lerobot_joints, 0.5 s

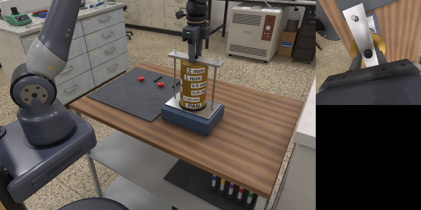R joints 30 41 61 1 77 59, 532 -265 284, 2 1 -100, 100 1 2, 41. Torso joints 535. Base. Camera -217 -654 628, 66 51 -55, 58 -81 -4
{"j1.pos": 29.8, "j2.pos": 40.5, "j3.pos": 61.5, "j4.pos": 1.1, "j5.pos": 76.9, "j6.pos": 59.4, "grip.pos": 38, "t1.pos": 535.5, "forward.pos": 0.0, "left.pos": 0.0, "turn_left.pos": 0.0}

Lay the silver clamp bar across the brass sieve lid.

{"j1.pos": 29.8, "j2.pos": 40.6, "j3.pos": 61.6, "j4.pos": 1.0, "j5.pos": 76.9, "j6.pos": 59.5, "grip.pos": 51, "t1.pos": 535.5, "forward.pos": -0.2, "left.pos": 0.0, "turn_left.pos": 0.0}
